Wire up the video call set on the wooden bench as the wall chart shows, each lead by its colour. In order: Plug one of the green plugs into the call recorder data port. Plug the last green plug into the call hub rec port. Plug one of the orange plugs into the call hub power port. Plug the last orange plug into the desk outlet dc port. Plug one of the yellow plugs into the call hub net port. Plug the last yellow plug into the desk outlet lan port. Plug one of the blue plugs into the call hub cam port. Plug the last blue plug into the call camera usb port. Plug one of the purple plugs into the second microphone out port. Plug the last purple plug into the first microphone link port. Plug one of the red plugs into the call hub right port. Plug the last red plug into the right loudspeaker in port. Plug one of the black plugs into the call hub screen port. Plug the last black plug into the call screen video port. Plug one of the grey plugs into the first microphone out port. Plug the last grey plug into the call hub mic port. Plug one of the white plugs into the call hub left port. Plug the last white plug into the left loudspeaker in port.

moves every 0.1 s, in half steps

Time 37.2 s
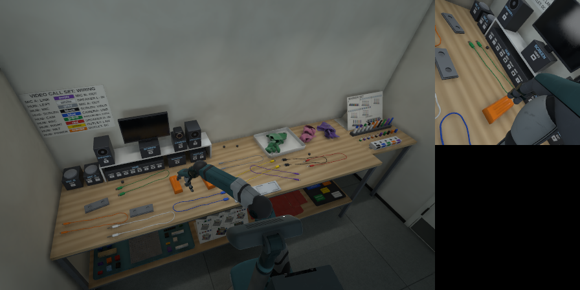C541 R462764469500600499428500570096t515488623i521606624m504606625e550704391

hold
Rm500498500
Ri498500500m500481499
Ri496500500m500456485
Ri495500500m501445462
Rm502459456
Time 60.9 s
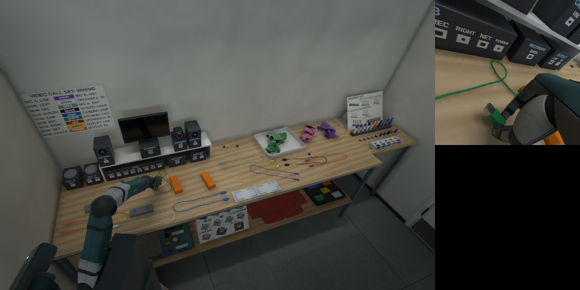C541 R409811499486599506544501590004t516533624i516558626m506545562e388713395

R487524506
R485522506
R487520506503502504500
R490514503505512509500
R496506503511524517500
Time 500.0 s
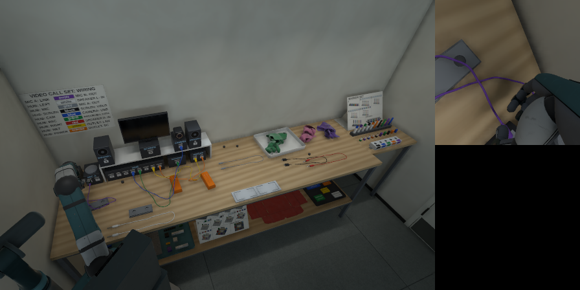C541 R305796489537577552422556473015t517526607i517568608m506544574e351698408

R532496487499518504500
R563494476500534510500
R584490465500546514500
R589490462500552516500
R591492462501554518500
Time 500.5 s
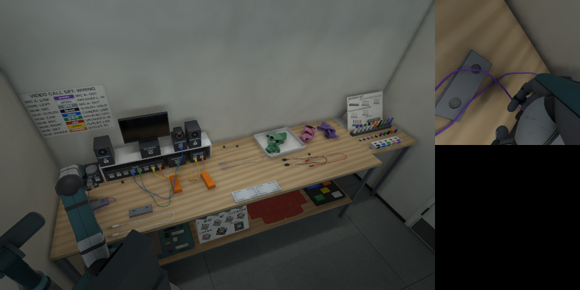C541 R322794482544581539412548499016t517525607i517569608m506544574e360688402

R596492463501554518500
R598490463501554518500
R596490463501554518500
R596490463501556520500
R598492463501558520500
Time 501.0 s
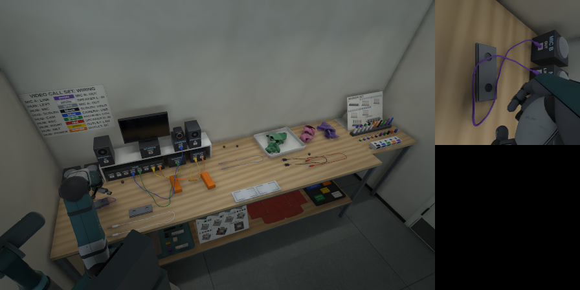C541 R346792471543588518416532544016t517525607i517569608m506544574e373678390

R600492463501558520500
R601492462503560520500
R600490463505560519500
R598490463505560519500
R590492466505554519500
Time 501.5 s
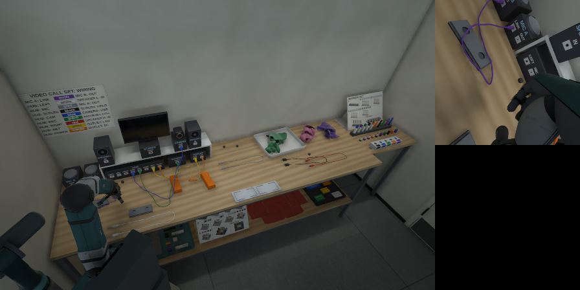C541 R368790461531595502443517581016t517525607i517569608m506544574e383672376

R578494470504548516500
R550496482502528510500
R521498495500510502500
R509500503
hold
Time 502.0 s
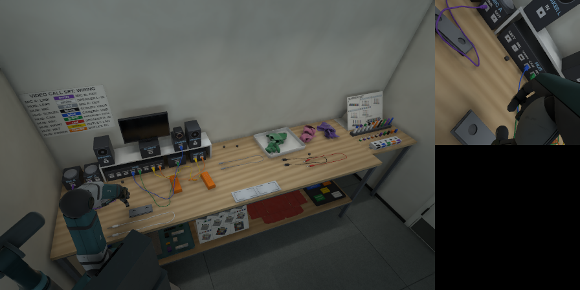C541 R380789456521598497467510594016t517525607i517569608m506544574e386671371

hold
hold
hold
R502500500
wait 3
B500500502
